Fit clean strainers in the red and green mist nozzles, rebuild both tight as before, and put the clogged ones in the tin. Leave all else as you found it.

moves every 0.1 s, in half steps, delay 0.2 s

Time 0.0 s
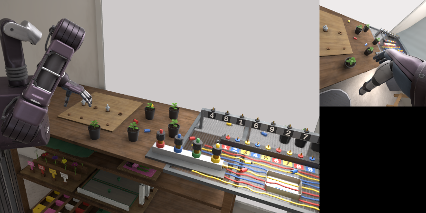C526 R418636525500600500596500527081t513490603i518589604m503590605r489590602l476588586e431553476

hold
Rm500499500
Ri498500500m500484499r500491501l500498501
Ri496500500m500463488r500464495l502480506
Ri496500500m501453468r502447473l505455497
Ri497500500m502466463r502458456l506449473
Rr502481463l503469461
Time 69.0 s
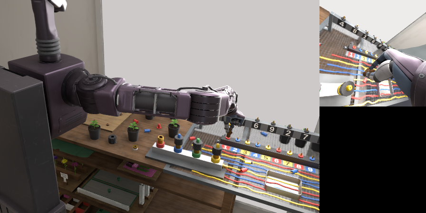C526 R581643495500600500576500566003t513528604i513549605m505537554r492536548l482535544e539582418

B503445500
B503445500
B504447500
B503449500
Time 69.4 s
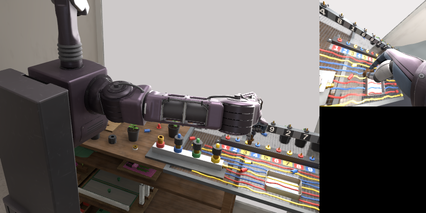C526 R601644484500600500575500566003t513528604i513549605m505537554r492536548l482535544e559582407

B503455500
B502463500
B502471500
B501481500
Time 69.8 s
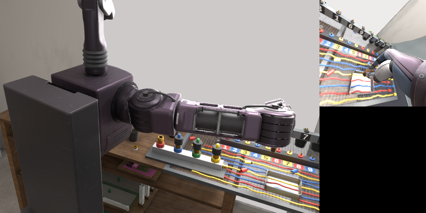C526 R619644474500600500575500566003t513528604i513549605m505537554r492536548l482535544e576582398

B500491500
hold
hold
hold
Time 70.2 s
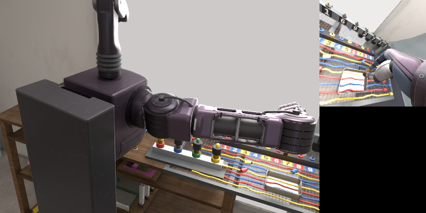C526 R625643470500600500575500566003t513528604i513549605m505537554r492536548l482535544e581582395

hold
hold
hold
hold
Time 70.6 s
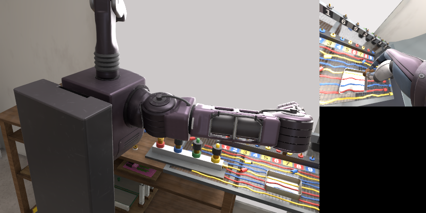C526 R624643471500600500575500566003t513528604i513549605m505537554r492536548l482535544e580582395

hold
R496522501
R496550501
R494574500
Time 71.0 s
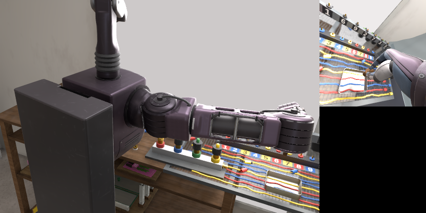C526 R624643471500600500575500566003t513528604i513549605m505537554r492536548l482535544e581582395

R494586500
R494592500
R494590500
R496584501
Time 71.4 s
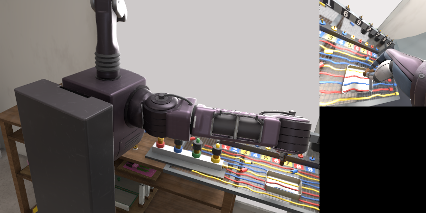C526 R624659471500600500575500566003t513528604i513549605m505537554r492536548l482535544e582587400

R497574500e502528535
R497556500
R497536500
R497518500
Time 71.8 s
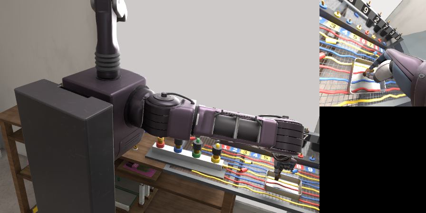C526 R623676471500600500575500566003t513528604i513549605m505537554r492536548l482535544e582593407

hold
hold
hold
Rt501506499i500495499
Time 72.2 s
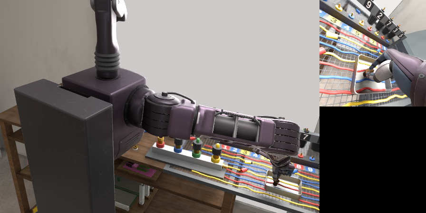C526 R623680471500600500575500566003t513528604i513549605m505537554r492536548l482535544e582595408

Rt500502500i500498500
Rt500499500i500501500
Rt500496500i500503500
Rt500495500i500505500
Rt500491500i499511500m500499503r500500502l500500502
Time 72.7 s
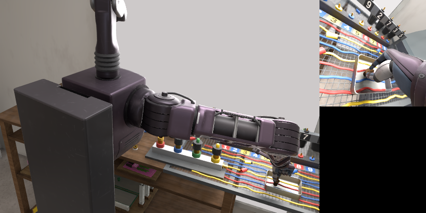C526 R623680471500600500575500566005t513526604i513550605m505537554r492536548l482535544e582595408

Rt500492500i499511500m500499504r500500503l500500503
Rt500497500m500500502r500498505
Rt500501500i500501500m500500502r500500503l501498503
Ri500498500m500500502r500500502l501498503
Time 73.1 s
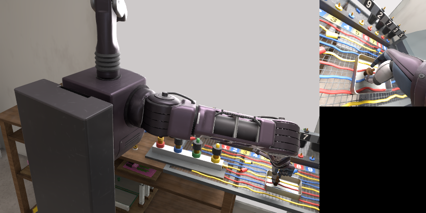C526 R623680471500600500575500566018t513518605i512561605m505537557r492535551l481535546e582595408

R497494500r500500502
R497478500m500500502
R496458501m500500502l500500501
R489434509r500499501
